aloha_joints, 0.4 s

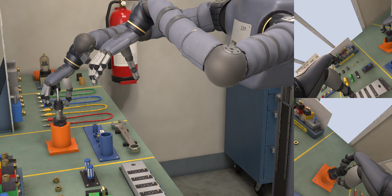R joints 74 39 -77 81 53 -62 42, 679 -211 162, -1 -1 -100, 100 8 -1, 36, tips 14 21 124, 24 72 125, 6 73 126, -10 42 57, -22 41 51. L joints 86 37 -67 112 59 -98 66, 542 117 333, 0 0 -100, -100 0 0, 96, tips 15 12 123, 21 -106 124, 4 -106 125, -13 -107 122, -28 -104 102. Torso joints 689. Base. Camera 775 1385 697, -23 -92 -31, -97 25 -2
[1.505, 0.644, -1.171, 1.955, 1.032, -1.706, 1.160, 1.00, 0.015, 0.012, 0.123, 0.021, -0.106, 0.124, 0.004, -0.106, 0.125, -0.013, -0.107, 0.122, -0.028, -0.104, 0.102, 1.291, 0.684, -1.347, 1.418, 0.932, -1.082, 0.731, 0.38, 0.014, 0.021, 0.124, 0.024, 0.072, 0.125, 0.006, 0.073, 0.126, -0.010, 0.042, 0.057, -0.022, 0.041, 0.051, 0.689, 0.000, 0.000, 0.000]

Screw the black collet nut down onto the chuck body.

[1.503, 0.646, -1.172, 1.956, 1.030, -1.702, 1.159, 1.00, 0.015, 0.012, 0.123, 0.021, -0.106, 0.124, 0.004, -0.106, 0.125, -0.013, -0.107, 0.122, -0.028, -0.104, 0.102, 1.282, 0.683, -1.286, 1.199, 1.509, -0.959, -0.308, 0.28, 0.015, 0.026, 0.124, 0.024, 0.069, 0.125, 0.006, 0.067, 0.125, -0.010, 0.040, 0.066, -0.021, 0.039, 0.060, 0.691, 0.000, 0.000, 0.000]
